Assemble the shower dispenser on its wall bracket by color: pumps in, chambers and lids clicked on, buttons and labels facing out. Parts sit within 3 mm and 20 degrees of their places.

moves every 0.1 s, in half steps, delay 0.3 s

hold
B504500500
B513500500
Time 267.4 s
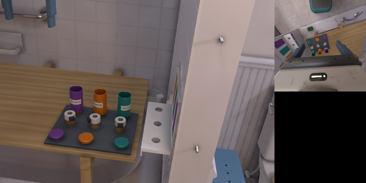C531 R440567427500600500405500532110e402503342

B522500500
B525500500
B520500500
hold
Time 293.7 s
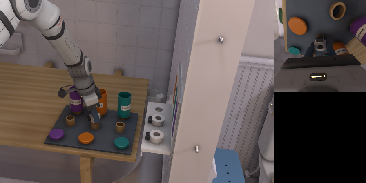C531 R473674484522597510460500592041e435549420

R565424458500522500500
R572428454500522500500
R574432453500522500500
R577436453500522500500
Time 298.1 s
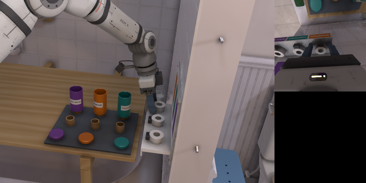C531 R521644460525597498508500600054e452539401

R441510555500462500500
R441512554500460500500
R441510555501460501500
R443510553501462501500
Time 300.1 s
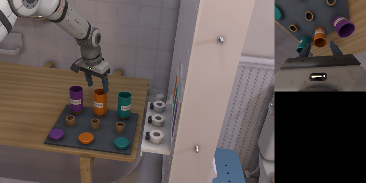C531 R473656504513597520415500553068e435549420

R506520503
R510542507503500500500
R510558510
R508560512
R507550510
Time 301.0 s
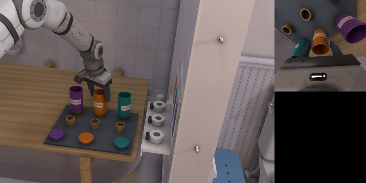C531 R475670507512597521415499553068e438559425

R500498500500500500475
hold
hold
hold
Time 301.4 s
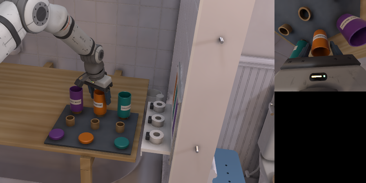C531 R476671507513597521415499553068e438560426

hold
hold
hold
hold
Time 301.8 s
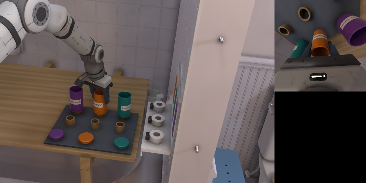C531 R476671507513597521415499553053e438560426

R502474496
R505446490500504500500
R520426468500514500500
R535422443499526499500
R544424427500534500500
R547430421500536500500
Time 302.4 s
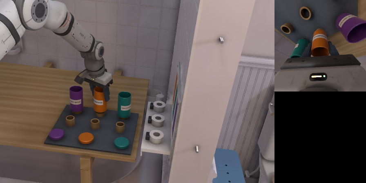C531 R476664506513597521417499555053e438553422

R548434417500538500500
R550438418497538500500
R550440418497540500500
R552440421500540500500
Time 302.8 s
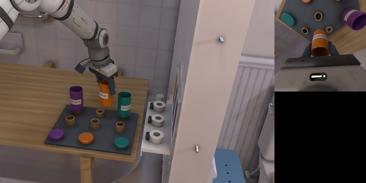C531 R486649491518597518432499574053e439539411

R556442426500538500500
R561442430500538500500
R566444439497540500500
R571446447499540499500
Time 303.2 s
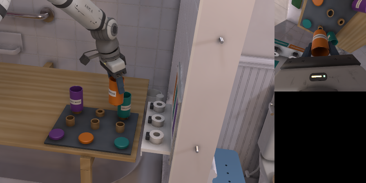C531 R496636474522597512456499590053e440530400

R579450459500538500500
R587454471500536500500
R588464481500534500500
R580478486499532499500
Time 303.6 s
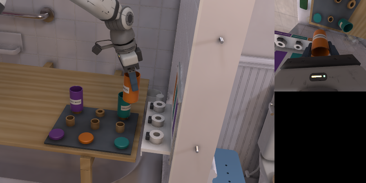C531 R511625462524597505483500599053e444528394

R555494492499522499500
R531508495500512500500
R514512498501506499500
R507508499
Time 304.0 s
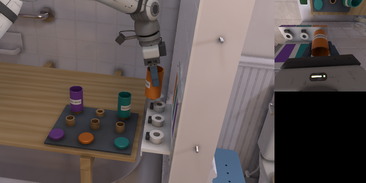C531 R528618458524597498507500600053e453534395

R503504500
R503502500500500500500
hold
hold
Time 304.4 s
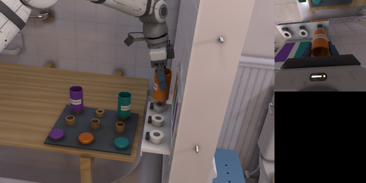C531 R531621457525597498511499599053e454536396

hold
R499506501
R497514503
R499518501
R499518499
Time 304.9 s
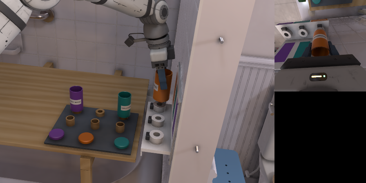C531 R532621457524597498511499599053e454536396

R499520499
R500524500
R500526500
R500528500
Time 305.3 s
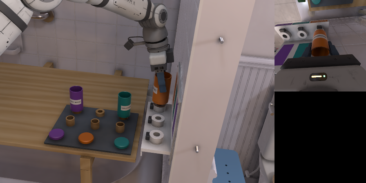C531 R531625458524597498511499599053e455537396

R500532500
R500536500
R501524499
R501508499
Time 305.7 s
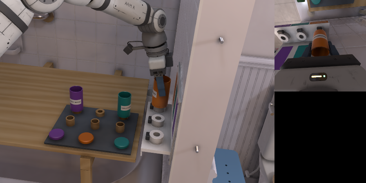C531 R531627458525597498511499599053e455538397

R499500499
R499494499
hold
R499492499
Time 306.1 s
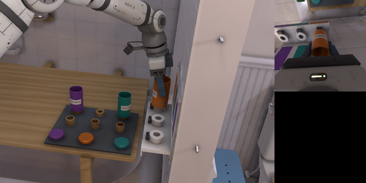C531 R531627458525597498511499599053e455538397

hold
hold
R500496497
R500498497499500501513
R500500497
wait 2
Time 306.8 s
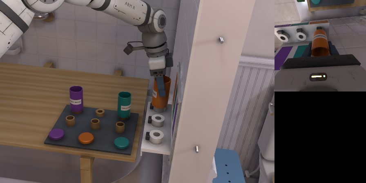C531 R531627458525597498511499599053e455538397

R493500501
R473494503
R447488508500498500500
R429494520500488500500
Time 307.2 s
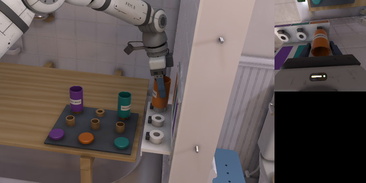C531 R531627458525597497511500599066e455538397

R421504533500474500503
R425516540500466500500
R429520541501462501500
R433522543501460501500
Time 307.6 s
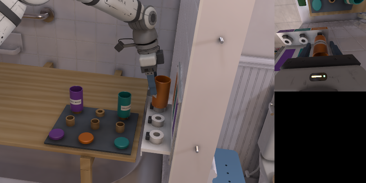C531 R520626461525597499505500600066e448532397

R435522542499460501500
R436524543499460501500
R436524543500460500500
R438524542501462501500
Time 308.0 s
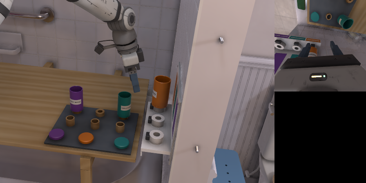C531 R505630469524597506478500597069e442531399

R439522540501462501500
R439524540500460500500
R439524540500460500500
R438524542500462500500
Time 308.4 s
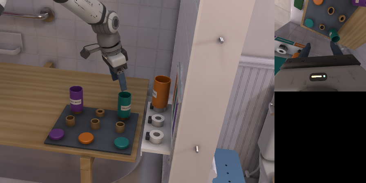C531 R492636478521597512451500587069e437531403

R438522542500462500500
R438522542501460501500
R439524540501462501500
R441524539500462500500
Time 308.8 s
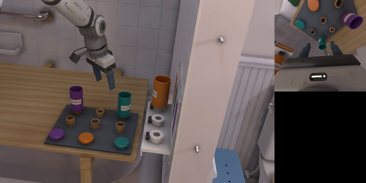C531 R479641487517597517428500570069e433533408

R441524539500462500500
R441524539500462500500
R442526538500464500500
R446526536500466500500
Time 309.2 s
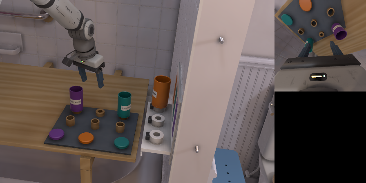C531 R466646495512597521412500547069e430536413

R449528534501470501500
R464524528501476501500
R475522518500484500500
R488514511500492500500
